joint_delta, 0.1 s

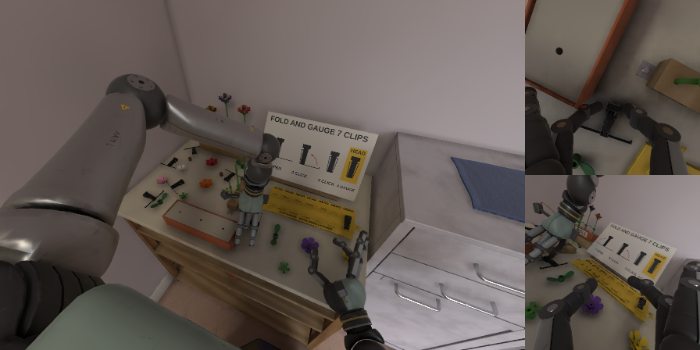R joints 34 44 -112 126 70 -11 82, 432 -25 893, 84 54 2, 46 -75 47, 44, tips 0 -32 145, 23 100 131, 0 30 146, -23 100 131. L joints 101 31 -125 100 -72 8 -2, 483 246 799, -14 17 -98, 92 39 -6, 27, tips 0 24 144, 23 -102 130, 0 -22 146, -23 -100 132. Torso joints 686. Base. Head 23 44. Camera 130 32 1416, 66 28 -70, 39 -92 0

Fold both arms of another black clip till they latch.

R501500500499499499501501t500500500i500502498m500500500r500502498 L493499498496505498497492t500497500i500499499m500505500r500498498 B500500500
